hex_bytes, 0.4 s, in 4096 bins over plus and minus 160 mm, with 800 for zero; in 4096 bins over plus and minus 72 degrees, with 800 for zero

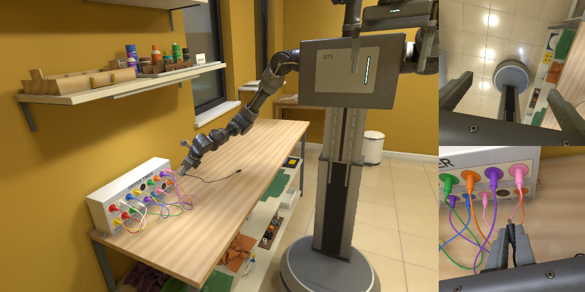R -232 577 1109, -58 79 21, 34 1 94, 12. L 357 75 569, 0 100 0, -85 0 52, 110. Base. Camera 717, -3 38 93, 100 8 0

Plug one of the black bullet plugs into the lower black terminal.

871740BFD790802892FFF800800800800800800000800800800
